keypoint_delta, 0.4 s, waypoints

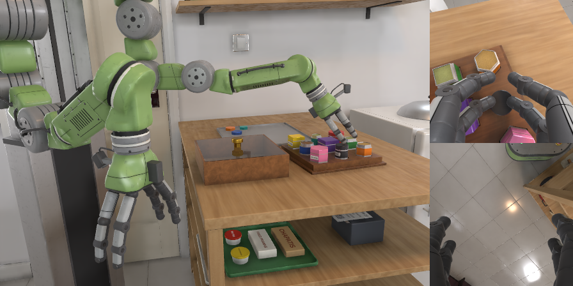R -138 299 519, 0 100 0, 49 0 87, 126, tips 18 -74 147, 18 74 147, -18 74 147, -18 -74 147. L 395 280 1025, 57 82 -8, -15 0 -99, 15, tips 18 15 147, 18 -16 147, -18 -15 146, -18 16 146. Base. Camera 1226, -1 27 96, 100 4 0

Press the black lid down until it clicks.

R500500500499500501501499500 L498522500501500504499500496t500500500i500500500m500500500r500500500 B500500500
